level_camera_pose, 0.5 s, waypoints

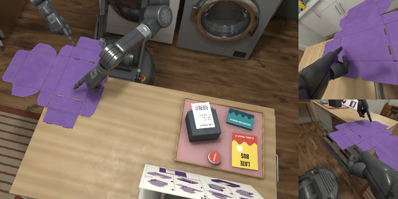R -348 1185 1039, 40 89 21, 34 7 -94, 0, tips 31 83 87, 27 144 97, 6 41 64, -9 38 58, -21 37 54. L -170 1137 692, 16 98 8, 93 -18 31, 0, tips 31 -83 87, 27 -146 95, 5 -41 63, -10 -38 58, -21 -38 55. Base. Camera 1988, 4 87 48, 100 -5 0
R413796510540589521534507406000t500500500i500500500m500500500r500500500l500500500 L458784423516598508593482531000t500500500i500500500m500500500r500500500l500500500 B500500500

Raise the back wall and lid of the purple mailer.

R415802511566575504519489402000l500499501 L457788432513599502599487502000i501500500r501500500l501500500
